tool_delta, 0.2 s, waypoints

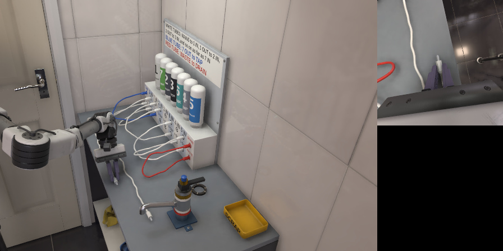R -245 840 965, 20 89 -42, -90 0 -43, 12. Base. Camera 856, 2 52 85, 100 -5 0

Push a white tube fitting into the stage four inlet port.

R504501492500500499488 B500500500
